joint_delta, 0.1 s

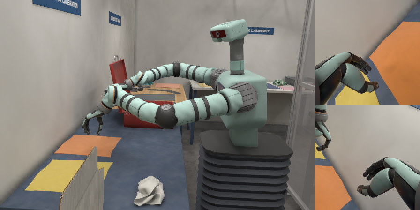R joints 89 61 -82 93 47 -25 70, 659 -116 206, 43 30 -85, 75 39 52, 24, tips 12 21 104, 18 57 105, 3 58 105. L joints 75 35 -49 68 70 -85 67, 680 138 111, 1 0 -100, -100 2 -1, 30, tips 13 -18 104, 18 -61 105, 4 -61 105. Torso joints 250. Base. Camera 346 1336 528, 4 -97 -23, -100 -5 4

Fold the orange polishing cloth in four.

R494497506494521484542499t500500500 L500500500500500500500501t500500500i500499500m500499501 B500500500
